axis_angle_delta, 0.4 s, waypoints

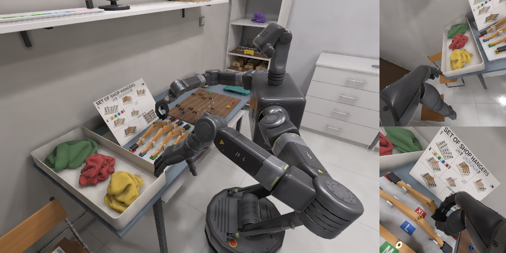R 571 -170 151, 0 0 -100, 97 -25 0, 21, tips 16 27 124, 24 64 125, 7 62 125, -10 43 56, -22 42 51. L 356 382 294, 0 0 -100, -100 0 0, 96, tips 15 12 123, 21 -106 124, 4 -106 125, -13 -107 122, -28 -104 102. Base. Camera 233 851 806, 14 -81 -57, -99 -17 0

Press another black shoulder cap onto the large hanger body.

right position: 3.1 10.0 -0.5; rotation: 0.10 -0.05 -0.99 2.5; gripper: 0.6; thumb: 0.1 1.8 -0.5; index: -0.1 -0.9 -0.3; middle: -0.1 -0.9 -0.4; ring: 0.0 0.0 0.0; little: 0.0 0.0 0.0
left position: 0.0 0.0 0.0; rotation: -0.97 -0.19 -0.15 0.1
